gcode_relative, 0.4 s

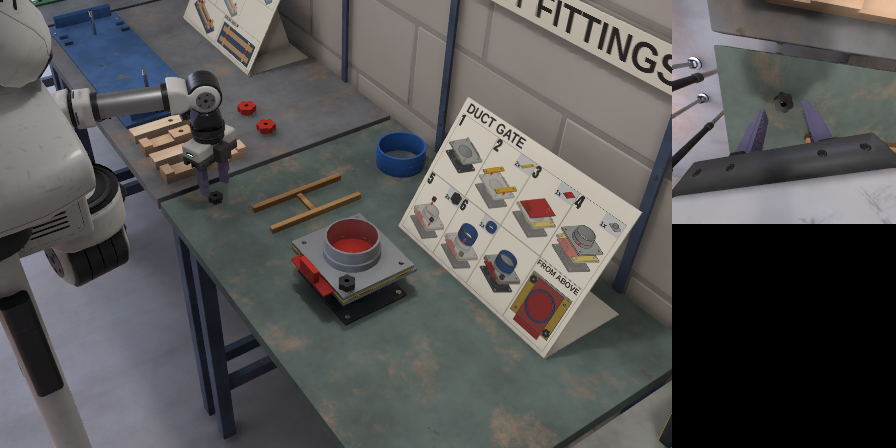R 572 284 52, 0 1 -100, 93 36 0, 48. Base. Camera 88 -928 1030, 42 64 -65, 84 -54 1

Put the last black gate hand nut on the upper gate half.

G91 G1 X-0.5 Y0.6 Z-25.3
